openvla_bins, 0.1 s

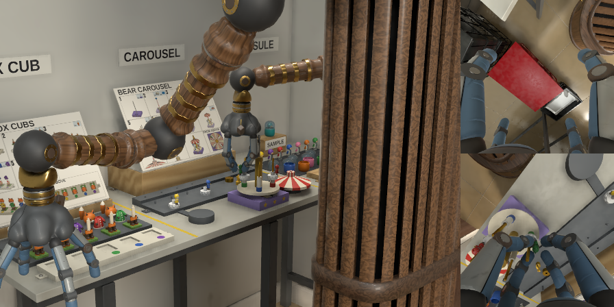R 31 39 2073, -3 97 26, -69 -20 70, 27, tips 0 -23 179, 22 0 179, 0 23 179, -23 0 178. L -374 268 1288, 0 97 25, 76 -16 63, 195, tips 0 110 179, 110 0 179, 0 -110 179, -110 0 179. Base. Camera 1487, 0 -97 -25

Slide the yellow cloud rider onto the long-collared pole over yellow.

128 117 126 128 128 128 43 128 127 128 128 128 128 128 128 128 127 128 128 128 128 128 128 128 128 255 128 128 128 128 128 128 128 128 128 128 128 128 128 128 128
